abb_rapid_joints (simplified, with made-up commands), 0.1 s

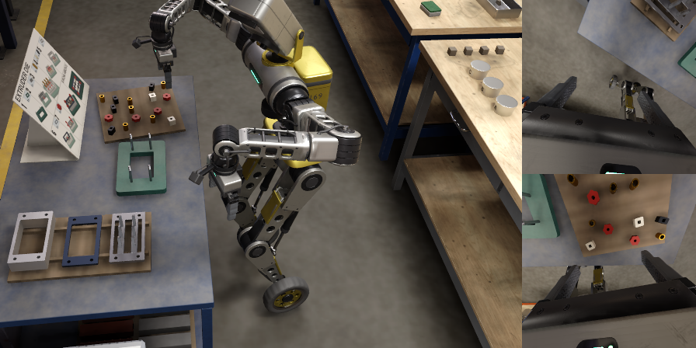R joints 105 68 -91 123 -78 98 -125, 351 -268 182, 0 0 -100, 0 -100 0, 110. L joints 0 113 11 103 117 -93 22, 354 424 262, 2 -4 -100, 11 -99 4, 110. Torso joints 411. Base. Camera 646 1340 1320, -28 -65 -71, -94 34 6
T_ROB_R: MoveAbsJ [104.5,68.5,-90.6,123.2,-78.3,97.8,-124.5], v10, fine, tool0;
T_ROB_R: g_MoveTo 110.0;
T_ROB_L: MoveAbsJ [0.2,113.1,11.2,102.7,117.0,-93.3,22.4], v10, fine, tool0;
T_ROB_L: g_MoveTo 110.0;
Set_torso [411.4];
Set_base [0.0,0.0,0.0];

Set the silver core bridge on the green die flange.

T_ROB_R: MoveAbsJ [104.4,68.5,-90.7,123.3,-78.5,97.7,-124.5], v10, fine, tool0;
T_ROB_L: MoveAbsJ [6.1,109.8,5.3,101.8,115.9,-92.9,25.9], v300, fine, tool0;
Set_torso [412.6];
